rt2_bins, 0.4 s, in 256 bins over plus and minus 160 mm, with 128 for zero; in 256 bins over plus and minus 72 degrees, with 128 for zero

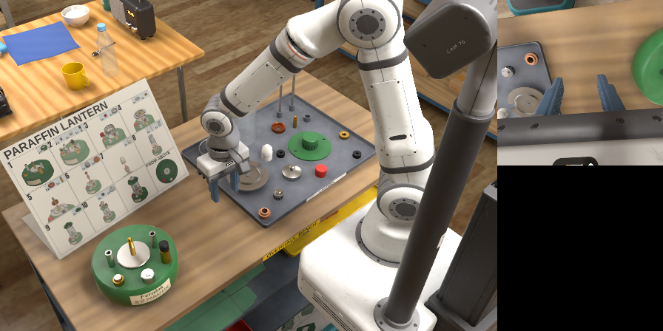R 375 236 178, -1 1 -100, 2 100 0, 46. Base. Camera -321 721 1074, 56 -45 -69, -63 -78 0

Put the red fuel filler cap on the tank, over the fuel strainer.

0 131 56 106 128 128 155 150 128 128 128
